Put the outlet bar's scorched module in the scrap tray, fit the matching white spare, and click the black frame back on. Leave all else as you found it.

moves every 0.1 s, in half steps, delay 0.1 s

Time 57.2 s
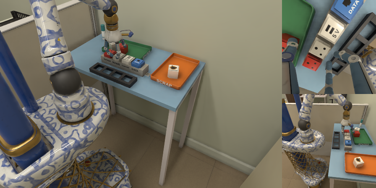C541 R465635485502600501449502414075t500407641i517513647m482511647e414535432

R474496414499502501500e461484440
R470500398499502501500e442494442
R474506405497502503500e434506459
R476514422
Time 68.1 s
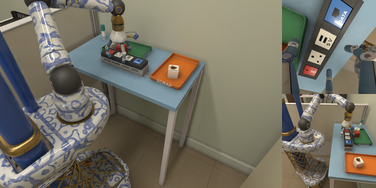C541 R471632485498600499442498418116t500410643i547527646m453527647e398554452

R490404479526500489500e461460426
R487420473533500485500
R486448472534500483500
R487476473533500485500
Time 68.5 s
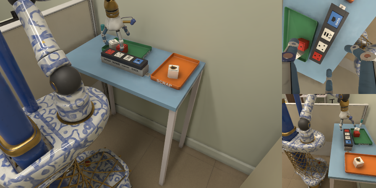C541 R469613481508598520443521420117t500409643i547527646m453527647e387547435

R493492482523500489500
R496498490513500493500
hold
R499502499501500499500
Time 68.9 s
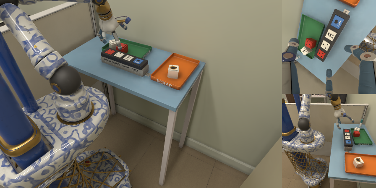C541 R468611478515593535445537425117t500409643i547527646m453527647e381548429

R501500499
hold
hold
hold
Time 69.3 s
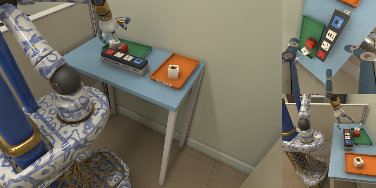C541 R468611478515592535445537425117t500409643i547527646m453527647e381548429

hold
hold
hold
hold
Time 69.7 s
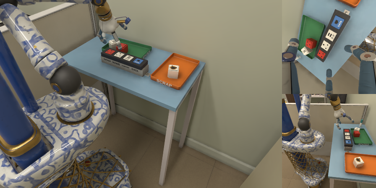C541 R468611478515592535445537425117t500409643i547527646m453527647e381548429

hold
hold
hold
hold
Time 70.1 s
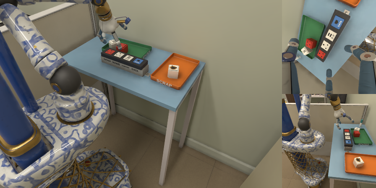C541 R468611478515592535445537425117t500409643i547527646m453527647e381548429

done
